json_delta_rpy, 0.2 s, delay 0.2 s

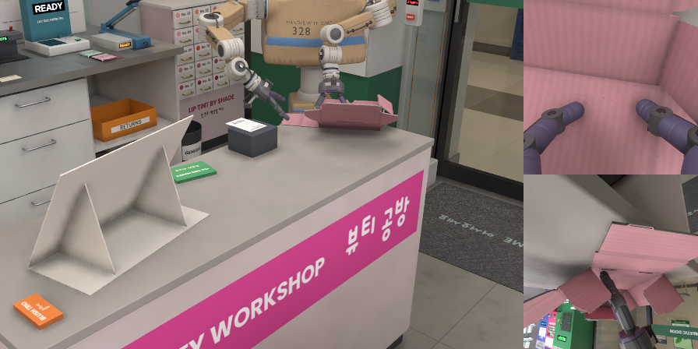R 502 -154 53, 1 77 -64, -100 2 0, 126, tips 0 -102 126, 0 102 129. L 511 3 19, 47 -1 -88, -1 -100 0, 47, tips 0 31 146, 0 -32 147. Base. Camera 2619 -376 775, -91 6 -41, 6 100 0

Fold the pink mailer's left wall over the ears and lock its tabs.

{"right": {"position": {"x": -9.9, "y": 19.8, "z": -2.7}, "rotation": {"roll": 0.0, "pitch": -0.4, "yaw": -2.5}}, "left": {"position": {"x": -3.2, "y": 20.1, "z": 4.1}, "rotation": {"roll": -0.2, "pitch": 0.0, "yaw": -3.1}, "index": {"index_x": 0.0, "index_y": 2.3, "index_z": -0.9}}}
